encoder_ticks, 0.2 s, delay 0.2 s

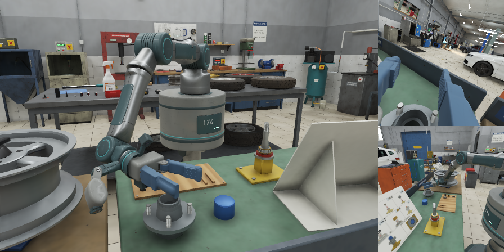R joints 53 80 63 107 74 35, 668 -474 143, 97 24 -6, 24 -97 0, 75. Torso joints 262. Base. Camera 1096 -707 418, -82 51 -27, 53 85 0
2655,2958,2770,3261,2889,2441,75,262,0,0,2048

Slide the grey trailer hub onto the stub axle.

2653,2968,2767,3275,2886,2437,75,262,0,0,2048
